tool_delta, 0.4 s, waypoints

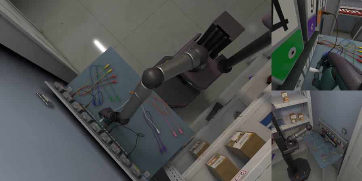R -223 1418 22, -32 86 -39, -64 10 76, 0, tips 17 35 106, 19 57 108, 7 45 63, -11 43 56, -22 41 51. Base. Camera 1497, 0 99 15, 100 0 0

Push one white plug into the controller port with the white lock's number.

R503499501500500500499t503520488i504482487m500499501r500500500l501499500 B500500500
